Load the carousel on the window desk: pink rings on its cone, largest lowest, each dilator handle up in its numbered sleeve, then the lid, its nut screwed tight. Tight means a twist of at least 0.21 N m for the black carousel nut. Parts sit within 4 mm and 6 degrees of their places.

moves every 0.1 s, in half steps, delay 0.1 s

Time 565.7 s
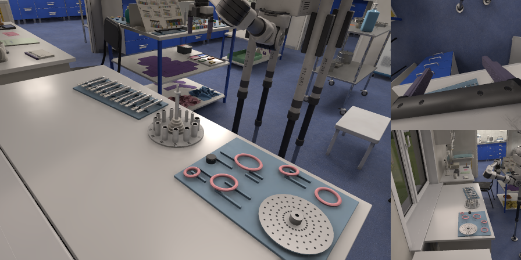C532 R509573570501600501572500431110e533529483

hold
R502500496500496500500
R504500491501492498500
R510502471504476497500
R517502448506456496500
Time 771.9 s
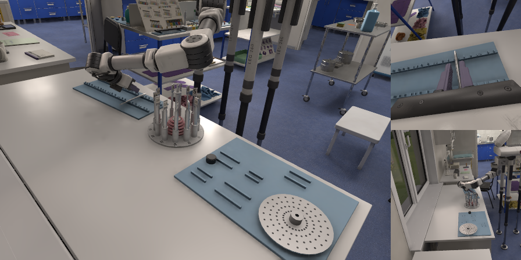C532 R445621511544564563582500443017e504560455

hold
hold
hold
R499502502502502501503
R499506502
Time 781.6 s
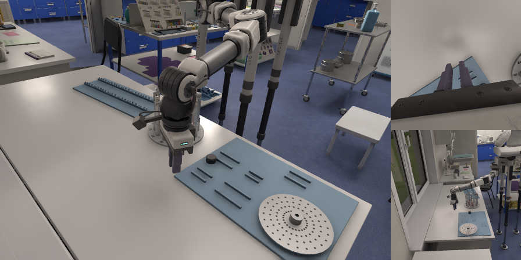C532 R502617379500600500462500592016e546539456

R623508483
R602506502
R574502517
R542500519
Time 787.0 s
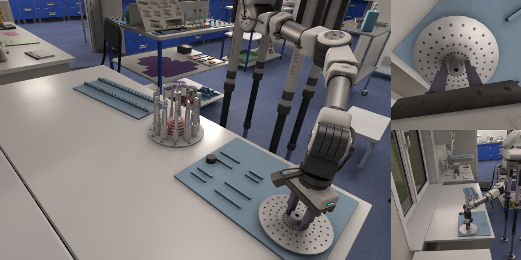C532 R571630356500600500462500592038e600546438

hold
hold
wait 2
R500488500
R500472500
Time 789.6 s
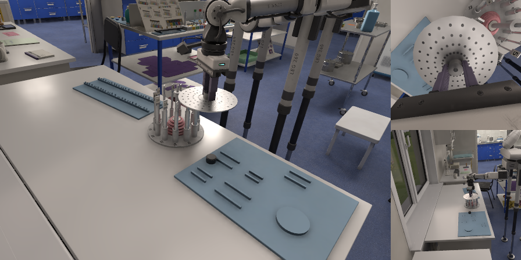C532 R514584430500600500462500592028e602511444

hold
R496498503
hold
hold
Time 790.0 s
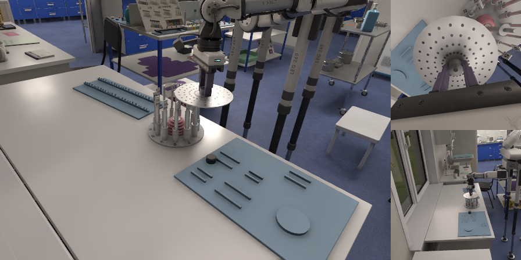C532 R513584432500600500462500592028e601510444

R496498504
R487498512
R471498532e476506486
R453500550e464526473
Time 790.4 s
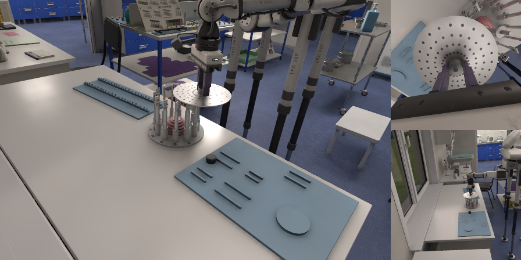C532 R510584435500600500461500592028e599511442

R439500564e447524467
R438500567
R438498565
R446500560499500502500
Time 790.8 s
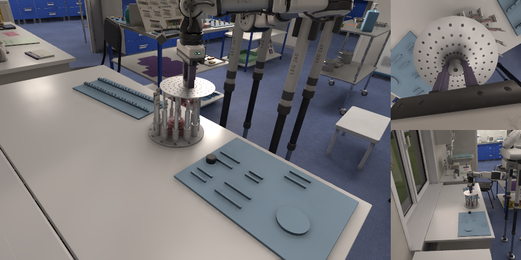C532 R497584449500600500462500592028e586513437

R462502541
R480502522
R492504512
R498506508
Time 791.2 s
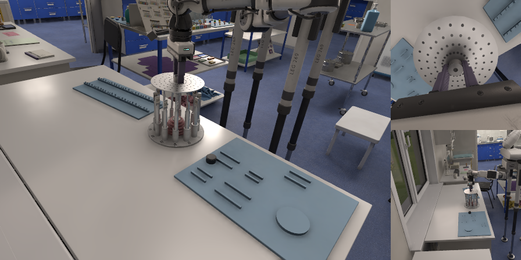C532 R492585455500600500461500592028e579512435

R499506506
R499506506
R499506506
R500506504
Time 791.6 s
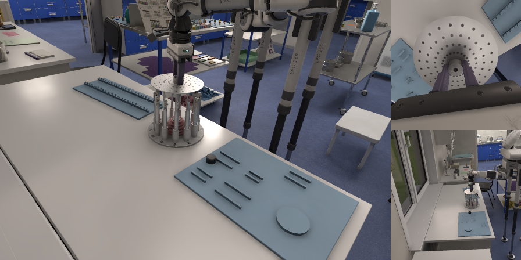C532 R492586456500600500461500592028e579512435

R498508504
R499510502
R499514502
R499516502
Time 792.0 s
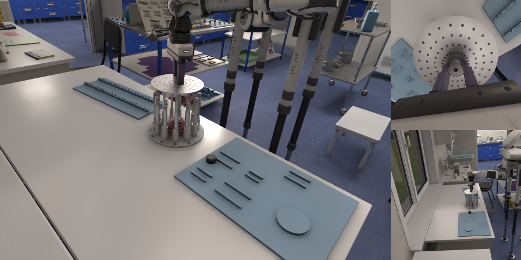C532 R492587456500600499461501592028e578513435

hold
hold
R499506502
R499510502
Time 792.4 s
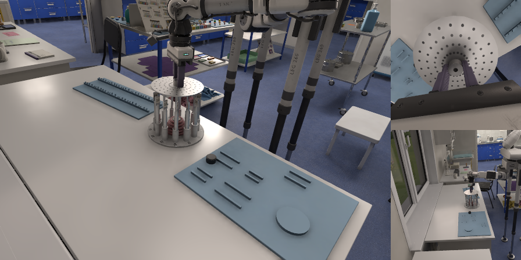C532 R492588456500600499461501592028e578513434

R499522502
R499526502
R499522502500500500500
R499512502
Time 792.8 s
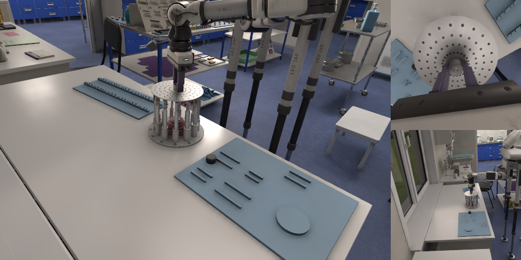C532 R492593456500600499461501592028e578515434

R499504502
hold
hold
R499506502500500500510
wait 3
R499506502
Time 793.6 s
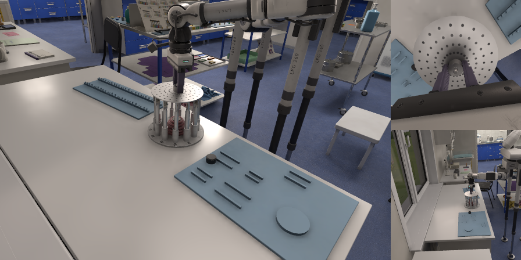C532 R492594456500600499461501592037e578516434

hold
hold
hold
R498494504500500500506
R499480502
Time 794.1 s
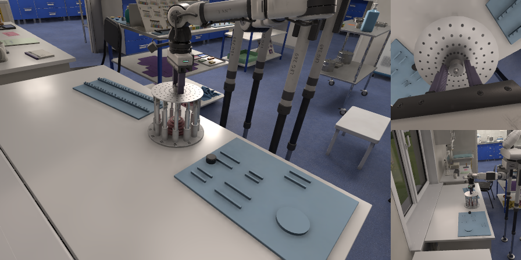C532 R492593456500600499461501592038e577515434

R503452499500498500500
R506430492500492500500
R516434477500476500500
R526454461502458501500e541502512
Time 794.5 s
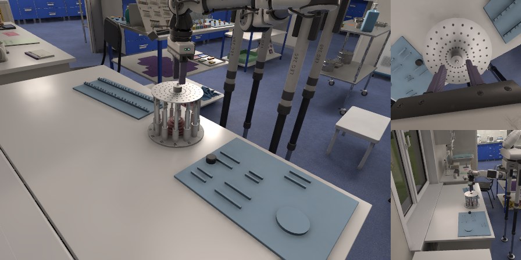C532 R493581454500600499454501589043e581509436

R539486444502442501500e553530506
R548516430500434500500e554528509
R552540423500430500500
R553554421500428500500
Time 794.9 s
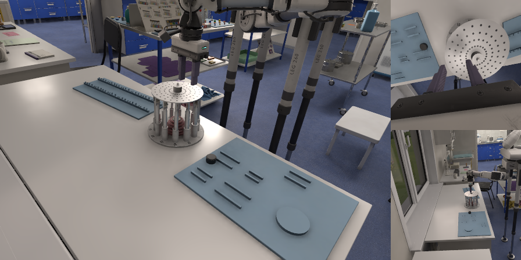C532 R502583440500600500420500560043e592514438

R553560421500428500500
R552562423500428500500
R551566425498430499500
R547576427498432499500
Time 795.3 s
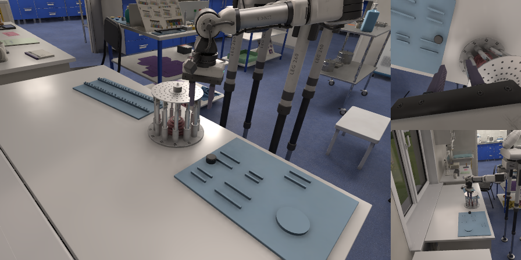C532 R513596424500600500401500511043e600519440

R540588437499440502500
R530596453499454502500
R518596473498472499500
R507586490498488499500
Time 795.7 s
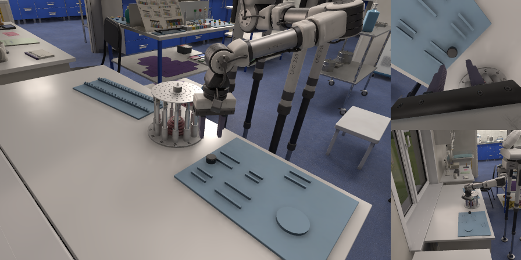C532 R520616413500600500403500476043e602528439

R501556498e496538494
R500528500
hold
hold
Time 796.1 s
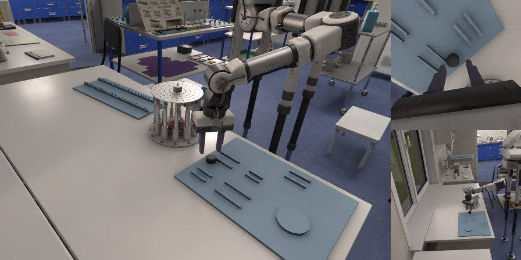C532 R520624413500600500403500475043e601534438

hold
hold
R505500503
R510500503
R510502503
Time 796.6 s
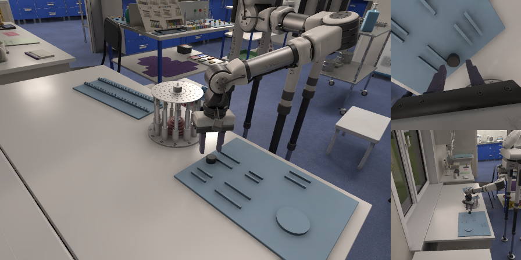C532 R521624413500600500403500475043e602533439

R505506503
R502516501
R500526500503498499500
R500532500
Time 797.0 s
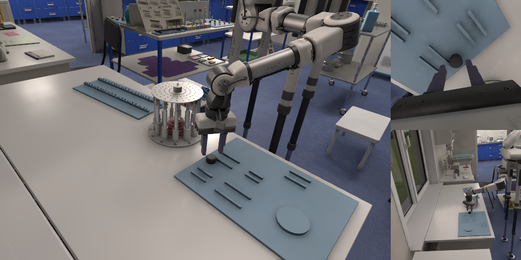C532 R521627414500600500403500475043e602535439

R500532500500500500500
R500522500
R500510500
R500504500
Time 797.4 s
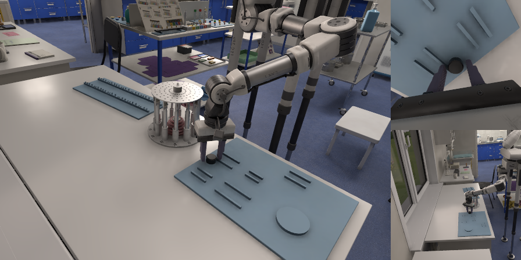C532 R521631414500600500403500475043e601537438

hold
hold
R500504500500500500460
R500504500500500500460
R500504500500500500460
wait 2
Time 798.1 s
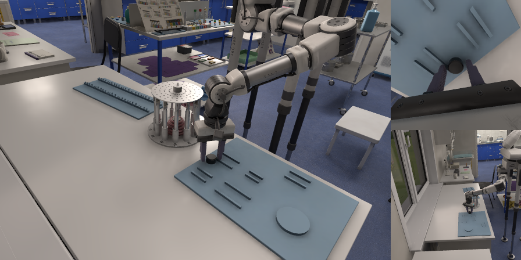C532 R522631414501600500403501475035e601537438

R497504501499500502465
hold
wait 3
R497490501
R497468501
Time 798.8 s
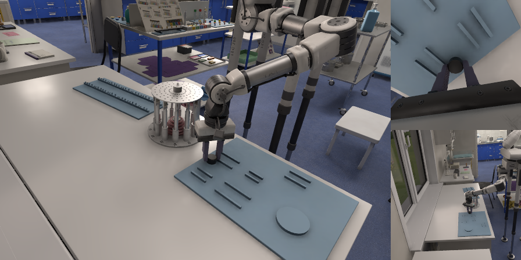C532 R522631414501600500403501475031e601537438

R500422500
R498384504
R489366517502496501500
R477368533502490501500
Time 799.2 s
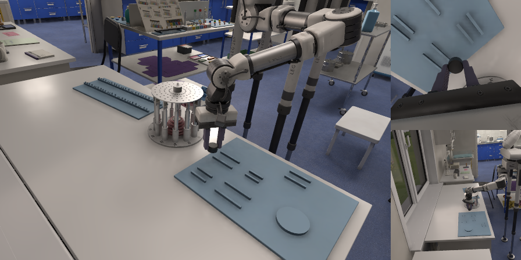C532 R521613414500600500403500475031e604525441

R458388557501480498500
R442414581501470498500
R431434593500460500500e455456491
R431442598500452500500e455486482
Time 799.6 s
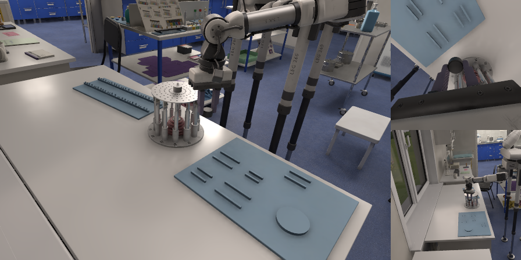C532 R512591427500600500409500458031e598512441

R431446598502450501500e445486481
R432452596502454501500e436472486
R438466585500464500500e436478484
R450484569500476500500e444510479
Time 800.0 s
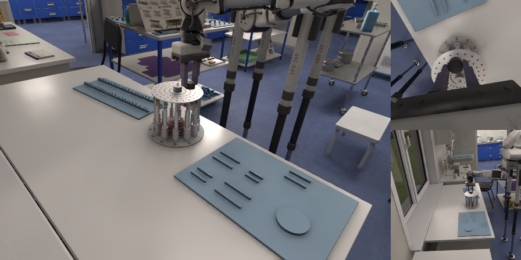C532 R498580448500600500428500430031e585508438

R470504543502486501500e462522481
R484516519e481518488
R495516506e494508495
R499510502e499506497
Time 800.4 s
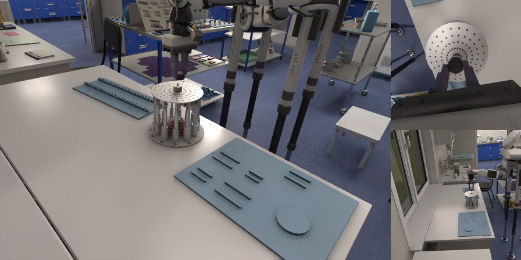C532 R492581456500600500435501424031e579511435

hold
hold
hold
R497500501500492500500
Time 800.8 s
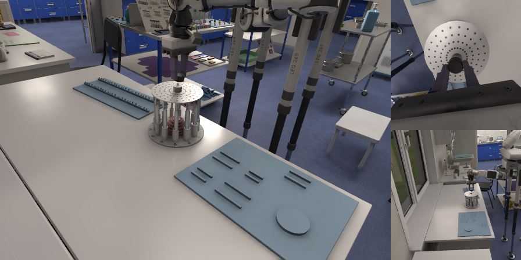C532 R492582456500600500434500424031e579512435

R496500500497486501500
R496500500497482501500
R495502502500482500500
R496504500500488500500
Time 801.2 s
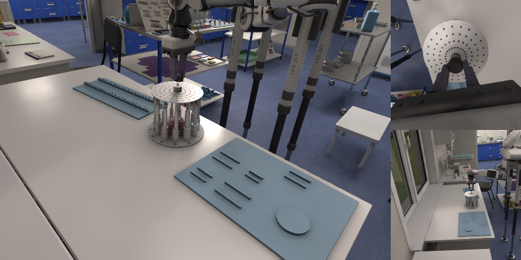C532 R491582456500600500444500417031e578510435

R498508499
R500512500
R500514500
R500514500
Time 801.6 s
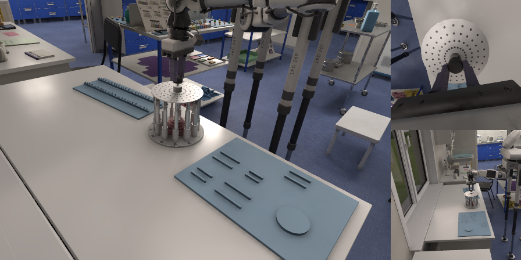C532 R491584456500600499446499416031e578511435

R500512500
R500508500
hold
R500506500
hold
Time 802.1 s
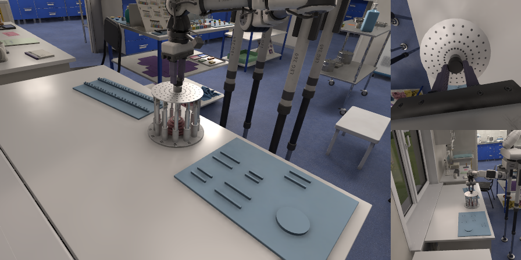C532 R491586456500600499446500416031e577512435

hold
R499506502500542500500
R501506503500586500500
R502506501501606498500e503538490
R502504501501608498500
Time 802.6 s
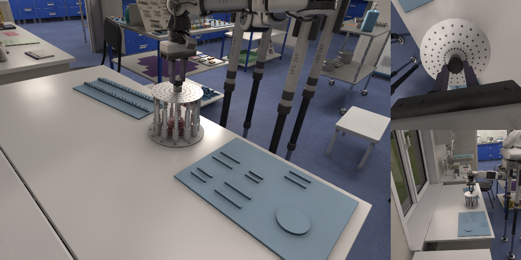C532 R491586456500600499413500451031e578515434

R502504501501608498500
R502504501501608498500
R503504499501608498500
R503504499501608498500
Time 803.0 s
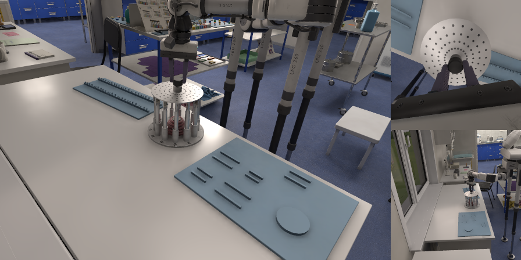C532 R492586456499600499403500526031e579521433

R503504499501608498500
R503504499501608498500
R501504498500608496500e496526494
R501504498500608496500
